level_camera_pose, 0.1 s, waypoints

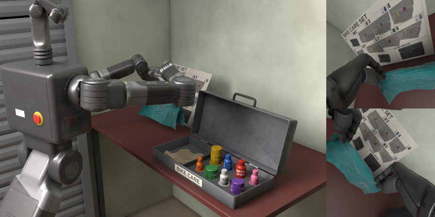R 54 582 1661, 0 100 0, 53 0 85, 0, tips 15 38 125, 25 49 125, 7 50 126, -10 43 56, -22 42 51. L -60 584 1814, 0 100 0, -53 0 -85, 0, tips 15 -37 125, 24 -48 125, 7 -49 126, -10 -43 56, -22 -42 51. Base. Camera 736, -1 34 94, 100 2 0
R514645665500600500553500585000t500500500i500500500m500500500r500500500l500500500 L485646703500600500447500415000t500500500i500500500m500500500r500500500l500500500 B500500500

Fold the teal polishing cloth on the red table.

R520647661500600500553500585000t505538480i493481491m497482489l501500500 L491646699500600500447500415000t505462480i494518490m497517489r499501500l501501501
